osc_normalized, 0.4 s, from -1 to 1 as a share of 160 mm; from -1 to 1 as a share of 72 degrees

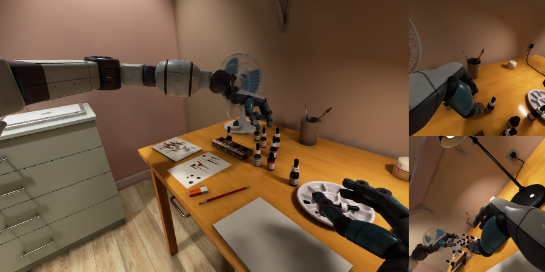R 659 -159 144, 34 94 -1, 94 -34 1, 46, tips 22 24 153, 34 91 154, 9 91 154. L 903 215 125, -10 -58 -81, -99 16 0, 19, tips 22 -31 153, 23 -85 155, 9 -54 93. Base. Camera 306 -256 410, 50 77 -40, 82 -57 -7

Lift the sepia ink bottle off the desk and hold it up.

[0.000, 0.000, 0.000, 0.000, 0.000, 0.000, 0.22, 0.000, 0.000, 0.000, 0.000, 0.000, 0.000, 0.000, 0.000, 0.000, -0.019, -0.127, -0.098, 0.000, 0.000, 0.000, 0.69, 0.000, 0.000, 0.000, 0.000, 0.000, 0.000, 0.000, 0.000, 0.000, 0.000, 0.000, 0.000]
